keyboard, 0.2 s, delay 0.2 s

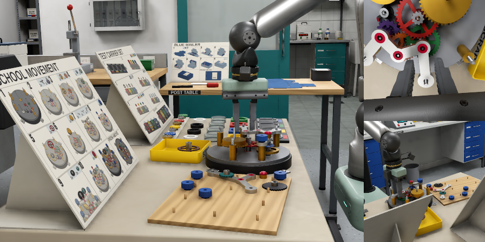R 153 259 1238, 0 100 0, -100 0 2, 27. Base. Camera 337, 0 19 98, 100 2 0

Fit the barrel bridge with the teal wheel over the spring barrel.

> a2 r13 s16 q2
